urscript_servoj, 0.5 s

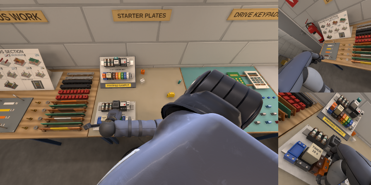R joints 0 11 -48 108 -30 -98 86, 375 -95 42, 1 2 -100, 74 -68 -1, 33, tips 15 14 124, 14 79 125, 7 45 63, -10 43 56, -22 41 51. L joints 43 60 -11 118 62 -101 30, 496 359 430, 0 0 -100, -100 0 0, 96, tips 15 12 123, 21 -106 124, 4 -106 125, -13 -107 122, -28 -104 102. Torso joints 910. Base. Head -44 57. Camera 102 -48 727, 39 -37 -84, -69 -72 0
servoj([-0.0020, 0.1875, -0.8326, 1.8894, -0.5214, -1.7183, 1.5041]) # right
rq_move(167) # right
set_thumb([0.015, 0.014, 0.124]) # right
set_index([0.014, 0.079, 0.125]) # right
set_middle([0.007, 0.045, 0.063]) # right
set_ring([-0.010, 0.043, 0.056]) # right
set_little([-0.022, 0.041, 0.051]) # right
servoj([0.7562, 1.0483, -0.1840, 2.0541, 1.0818, -1.7597, 0.5164]) # left
rq_move(0) # left
set_thumb([0.015, 0.012, 0.123]) # left
set_index([0.021, -0.106, 0.124]) # left
set_middle([0.004, -0.106, 0.125]) # left
set_ring([-0.013, -0.107, 0.122]) # left
set_little([-0.028, -0.104, 0.102]) # left
set_torso([0.910])
set_base([0.000, 0.000, 0.0000])
set_head([-0.7678, 1.0034])

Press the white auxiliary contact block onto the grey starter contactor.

servoj([0.0391, 0.2414, -0.7735, 2.1081, -0.4598, -1.8637, 1.3480]) # right
rq_move(149) # right
set_thumb([0.015, 0.009, 0.124]) # right
set_index([0.014, 0.084, 0.125]) # right
set_middle([0.007, 0.045, 0.070]) # right
set_ring([-0.010, 0.040, 0.064]) # right
set_little([-0.021, 0.039, 0.057]) # right
servoj([0.7578, 1.0465, -0.1865, 2.0565, 1.0800, -1.7614, 0.5189]) # left
set_base([0.000, 0.000, -0.0002])
